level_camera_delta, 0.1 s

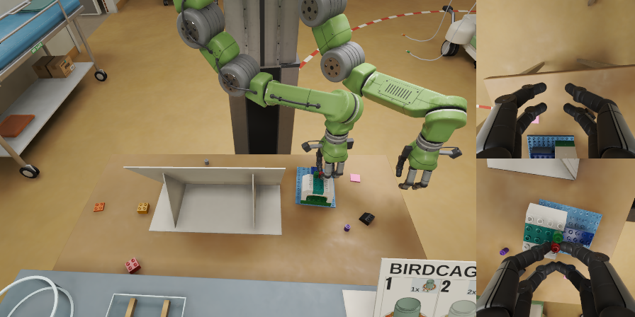R 232 699 576, 1 100 0, -8 0 100, 9, tips 18 -12 146, 18 13 146, -18 5 146, -18 -5 146. L 465 708 542, 0 100 0, -18 0 -98, 28, tips 19 22 146, 18 -22 146, -18 -22 146, -18 21 146. Base. Camera 802, -5 73 68, 100 7 0

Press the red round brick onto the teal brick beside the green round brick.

R499503499500500500491t500516493i501476488m500475486r500525486 L500500500500500500501t500500500i500500500m500500500r500500500 B500500500
